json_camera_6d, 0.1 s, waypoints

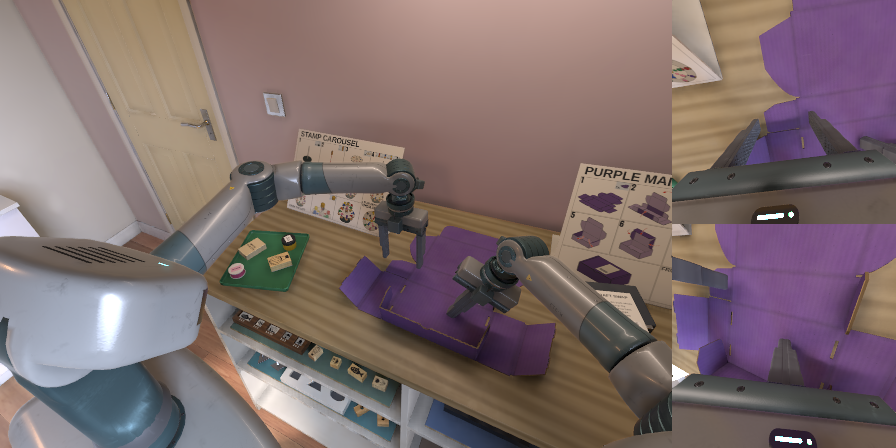R 287 213 879, -26 60 76, 82 55 -15, 0. L 185 94 1001, 14 79 60, 83 24 -50, 90. Base. Camera 755, -10 -78 -62
{"right": {"position": [0.287, 0.213, 0.879], "rotation": [0.510, -0.584, 0.632, 0.821, 0.551, -0.153], "gripper": 0.000}, "left": {"position": [0.185, 0.094, 1.001], "rotation": [0.537, -0.571, 0.621, 0.832, 0.237, -0.502], "gripper": 0.090}, "base": [0.000, 0.000, 0.000]}

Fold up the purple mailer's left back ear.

{"right": {"position": [0.286, 0.230, 0.891], "rotation": [0.509, -0.576, 0.640, 0.821, 0.547, -0.161], "gripper": 0.000}, "left": {"position": [0.186, 0.116, 1.020], "rotation": [0.539, -0.571, 0.619, 0.829, 0.228, -0.511], "gripper": 0.090}, "base": [0.000, 0.000, 0.000]}
